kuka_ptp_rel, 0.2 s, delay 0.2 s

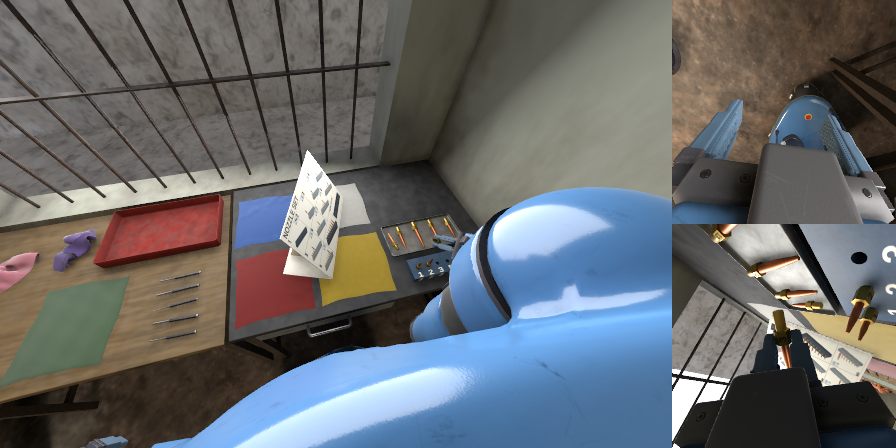R joints 79 5 98 58 -103 55, 329 -541 967, 79 25 -55, -58 58 -57, 18. L joints 73 0 108 0 -108 -28, 180 550 883, 0 0 -100, 71 -71 0, 94. Torso joints 745. Base. Head -25 54. Camera 96 -30 1661, 53 -24 -81, -41 -91 0

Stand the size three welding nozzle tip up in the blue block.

R: PTP_REL {A1 2.09, A2 -1.08, A3 -1.20, A4 2.61, A5 1.46, A6 4.46}
R: GRIP(0.1)
